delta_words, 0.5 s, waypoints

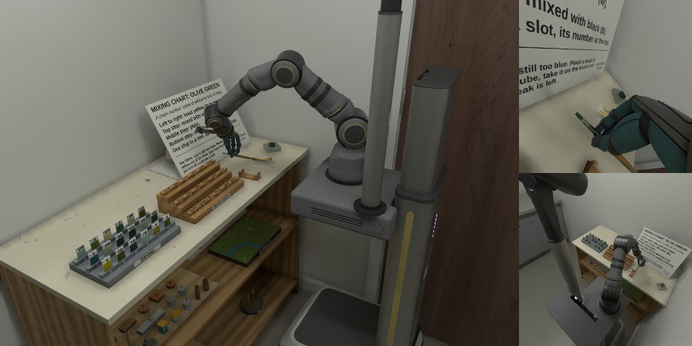R -119 661 1426, 4 100 2, 47 -3 88, 4, tips 13 31 105, 18 47 106, 4 48 105. Base. Camera 1535, -1 46 89, 100 3 0

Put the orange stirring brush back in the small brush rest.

R left 4 down 2 near 6 tipnear 1 cw 3 tipleft 2 close 4t501509497i499494498m500498499 B500500500
